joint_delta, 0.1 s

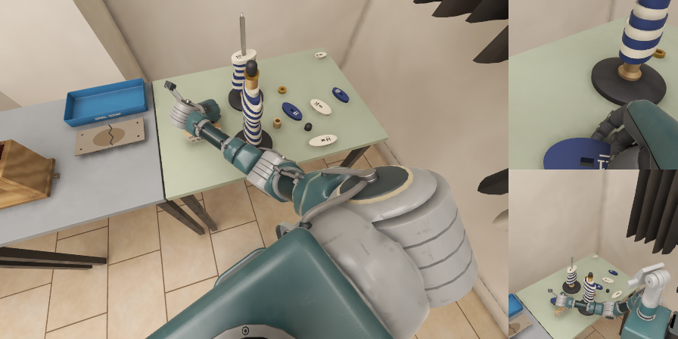R joints 34 7 -24 64 -25 -80 117, 684 -199 15, 48 4 -88, 7 -100 -1, 35, tips 15 12 124, 15 81 125, 7 43 64, -10 42 57, -22 41 52. Torso joints 711. Base. Head -34 63. Camera 105 -38 652, 37 -25 -89, -57 -82 0

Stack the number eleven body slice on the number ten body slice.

R499502499550506459476485t501522497i502479497m500501499r499501499l500500499 B500500500
